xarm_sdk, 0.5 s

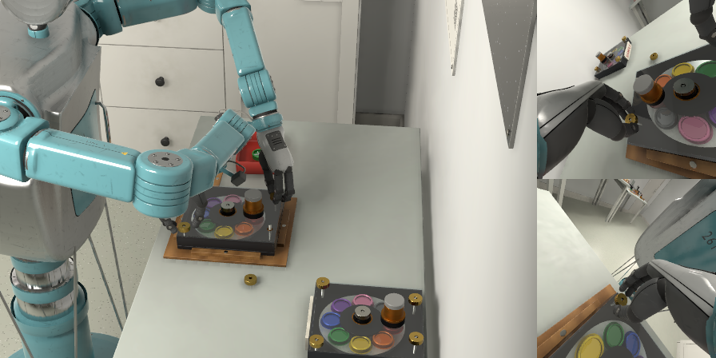R 349 -74 62, 0 0 -100, -96 -27 0, 27, tips 15 26 124, 24 68 125, 7 68 125. L 519 52 60, 0 1 -100, -59 81 1, 16, tips 15 -32 124, 24 -63 125, 6 -62 125. Base. Camera 690 -1465 1150, -10 82 -57, 99 12 -1
right.set_servo_cartesian([349.3, -74.0, 62.5, 179.9, -0.1, -74.5])
right.set_gripper_position(243)
right.move_thumb(14.7, 25.7, 123.9)
right.move_index(23.9, 67.9, 125.2)
right.move_middle(6.5, 68.5, 124.8)
left.set_servo_cartesian([519.4, 51.8, 60.5, 179.5, 0.1, -144.1])
left.set_gripper_position(141)
left.move_thumb(15.4, -31.7, 124.1)
left.move_index(23.7, -62.8, 125.1)
left.move_middle(6.2, -62.4, 125.1)
base.move(0.0, 0.0, 0.0)

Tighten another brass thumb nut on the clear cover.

right.set_servo_cartesian([349.4, -73.6, 61.6, 179.6, -0.2, -38.7])
right.set_gripper_position(227)
right.move_thumb(14.7, 25.9, 124.9)
right.move_index(23.9, 66.9, 125.2)
right.move_middle(6.5, 67.5, 124.8)
left.set_servo_cartesian([520.2, 51.0, 59.5, 179.5, 0.1, -180.2])
left.set_gripper_position(0)
left.move_thumb(15.5, -42.8, 120.8)
left.move_index(22.5, -57.6, 123.6)
left.move_middle(6.1, -56.9, 122.6)
base.move(-0.1, 0.0, 0.0)
